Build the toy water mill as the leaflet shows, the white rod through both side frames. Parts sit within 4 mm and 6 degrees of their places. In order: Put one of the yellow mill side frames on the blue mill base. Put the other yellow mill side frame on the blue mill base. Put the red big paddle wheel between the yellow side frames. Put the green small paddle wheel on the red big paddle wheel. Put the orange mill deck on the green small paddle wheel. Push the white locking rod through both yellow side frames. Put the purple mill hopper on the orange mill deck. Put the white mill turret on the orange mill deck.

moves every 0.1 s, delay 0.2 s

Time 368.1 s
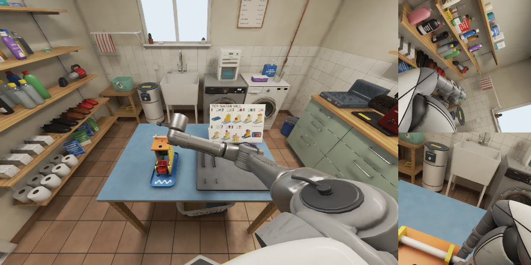C541 R460637399469595502506500600000t517539634i517561636m507548570r489546562e555611337 L373527292534484593589474463104t509510633i525388635m506387635r489387631e386495160 E474541

R502500500
hold
hold
hold
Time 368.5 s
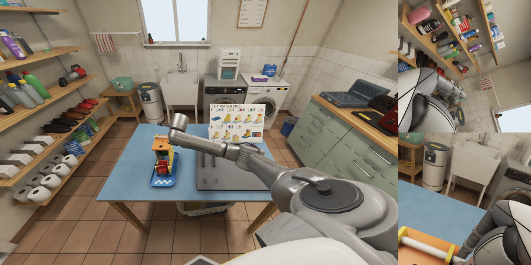C541 R461637399468595502506500600000t517539634i517561636m507548570r489546562e555611337 L373527292534484593589474463104t509510633i525388635m506387635r489387631e386495160 E474541

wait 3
Rt501504499i501495499
Rt500499500i500499500
Ri500501500
Rt500499500
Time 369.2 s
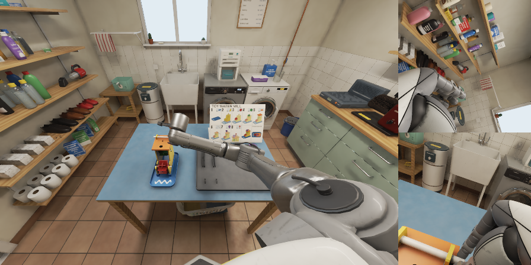C541 R461637399468595502506500600000t517539634i517561636m507548570r489546562e555611337 L373527292534484593589474463104t509510633i525388635m506387635r489387631e386495160 E474541

Rt500499500i500501500
Ri500501500
Rt499495500i499505499m500500501
Rt499490500i499510499m500500502r500499504
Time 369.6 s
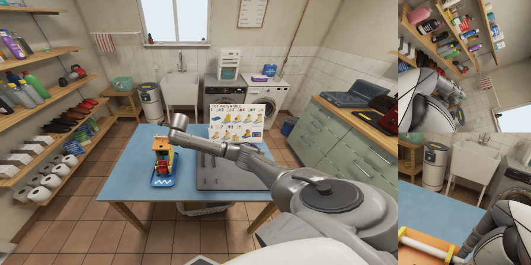C541 R461637399468595502506500600001t516538634i517562636m507548570r489546562e555611337 L373527292534484593589474463104t509510633i525388635m506387635r489387631e386495160 E474541

Rt498487499m500497505r500499506
Rt498489499m500497505r500499506
Rt500498500i500501500m500498504r500499505
Rt501503501m500500502
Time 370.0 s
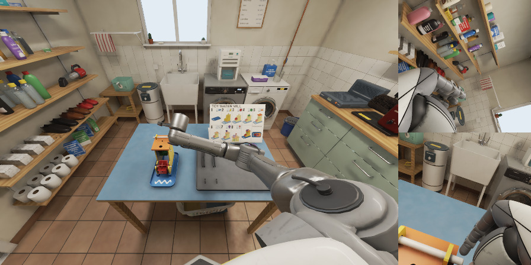C541 R461637399468595502506500600013t515529634i516571635m507547572r489545566e555611337 L373527292534484593589474463104t509510633i525388635m506387635r489387631e386495160 E474541

Rt501505501m500500502
Rm500501502r500500501
hold
Rm500501502
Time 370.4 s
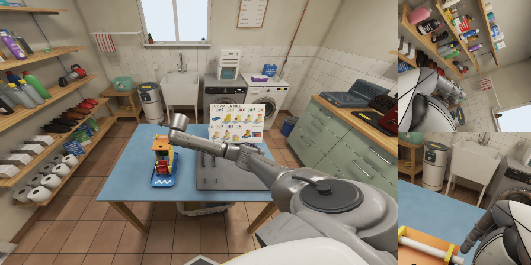C541 R461637399468595502506500600014t515528634i517572636m507545576r489544571e555611337 L373527292534484593589474463104t509510633i525388635m506387635r489387631e386495160 E474541

hold
R505496500t500496500i500503500m500501502
R512490499t499493500i500506500
R524485499t499490500i500509500m500501501
R538484499t498490500i499511500
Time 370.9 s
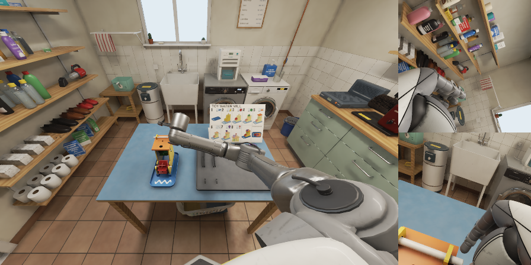C541 R462636399468595502506500600016t515528635i517574636m507546579r489544571e556611337 L373527292534484593589474463104t509510633i525388635m506387635r489387631e387495160 E474541

R547488500501497499500t498489500i499511500
R552495501502492497500t498489499i500511500e551491495
R552503502504487496500t498491499i500509500e555487492
R550508502505484495500
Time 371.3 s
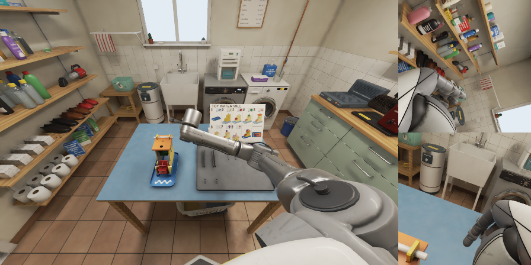C541 R478631399469595503503498600036t513515635i516587636m507547580r489544571e568610336 L373527292534484593589474463104t509510633i525388635m506387635r489387631e386495160 E474541

R548510502505483494500
R546510502505483494500
R546510502506482494500
R546510501506482494500
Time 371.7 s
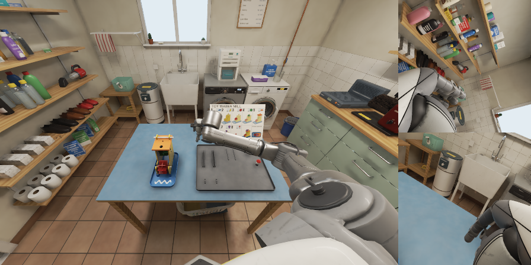C541 R498635400477597503480492598047t512507634i516594636m507547580r489544571e590605332 L373527292534484593589474463104t509510633i525388635m506387635r489387631e386495160 E474541

R547510501505483494500
R547510501505483495500e537469487
R547511501506482495500e534466488
R546511501506482494500
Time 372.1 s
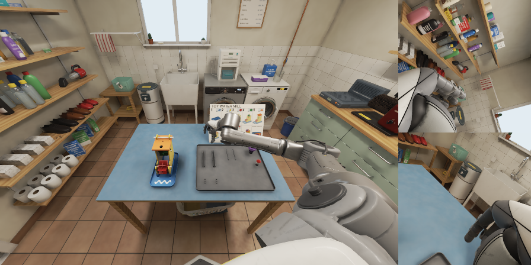C541 R515639401484598506458488590047t512507634i516594636m507547580r489544571e609595325 L373527293534484593589474463104t509510633i525388635m506387635r489387631e386495160 E474541

R546511501505483494500
R546510502505483494500
R546511501505482494500
R546510501505482494500
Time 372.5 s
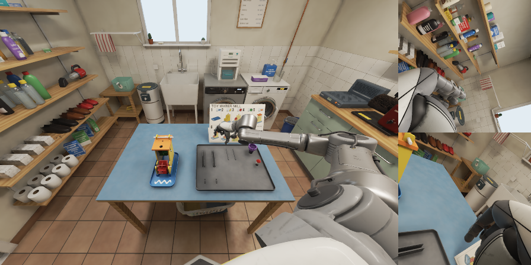C541 R537644402491599512432485572047t512507634i516594636m507547580r489544571e622580320 L373527293534484593589474463104t509510633i525388635m506387635r489387631e386495160 E474541

R544510501505484494500
R541509501505485494500
R540508501505486494500e500479502
R541508500505485494500e504501495
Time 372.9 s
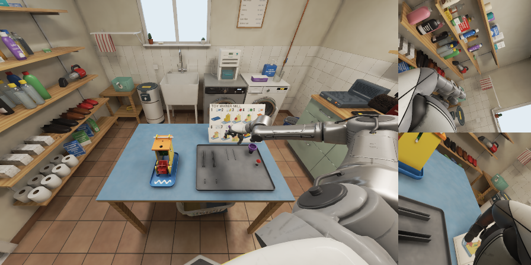C541 R557649403496598518415487552047t512507634i516594636m507547580r489544571e626563320 L373527293534484593589474463104t509510633i525388635m506387635r489387631e385495160 E474541

R543511498504483494500
R544511499505482494500
R545510500505482494500
R544511499504482494500
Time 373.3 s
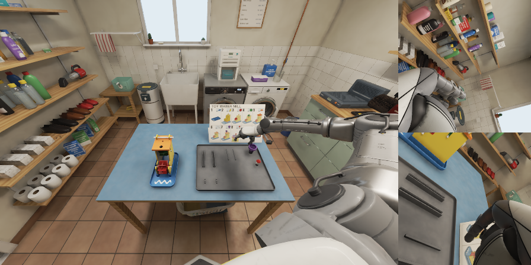C541 R575653404499597526405491530047t512507634i516594636m507547580r489544571e628561318 L373527293534484593589474463104t509510633i525388635m506387635r489387631e385495160 E474541

R541510500504484494500
R532508500504487495500
R522505499502491496500
R512502498
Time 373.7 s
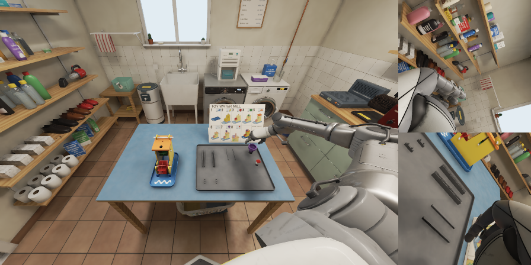C541 R592658405499594533400497506047t512507634i516594636m507547580r489544571e629569314 L373527293534484593589474463104t509510633i525388635m506387635r489387631e385495160 E474541

R503500498500499499500
hold
hold
hold
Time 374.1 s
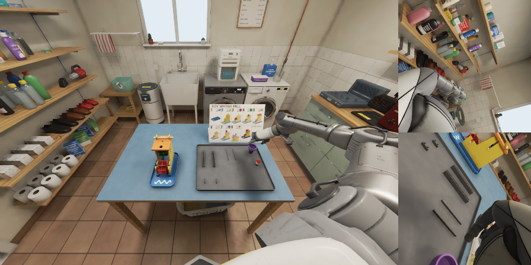C541 R597659405500594534400500500047t512507634i516595636m507547580r489544571e629571314 L373527293534484593589474463104t509510633i525388635m506387635r489387631e385495160 E474541

hold
R499498499
R498497499
hold
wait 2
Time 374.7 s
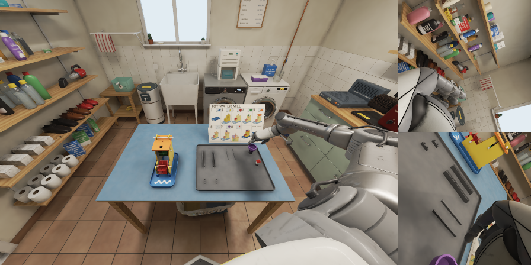C541 R596659405500594534400500500047t512507634i516595636m507547580r489544571e629571314 L373527293534484593589474463104t509510633i525388635m506387635r489387631e385495160 E474541

R500508501e495506506
R500517505
R500523507
R500523508
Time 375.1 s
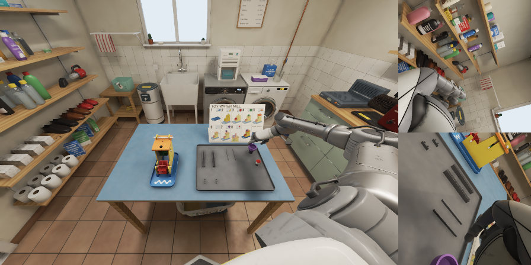C541 R596661406500594534400500500047t512507634i516595636m507547580r489544571e628572315 L373527293534484593589474463104t509510633i525388635m506387635r489387631e385495161 E474541

R500521507
R500516504
R499509501501500499500
hold
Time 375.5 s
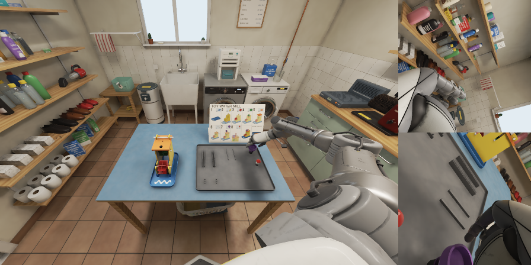C541 R596670409499594534400499500047t512507634i516595636m507547580r489544571e623581318 L373527293534484593589474463104t509510633i525388635m506387635r489387631e385495160 E474541

hold
hold
Rt500502500i500499500
Rt501505500i500496500
hold
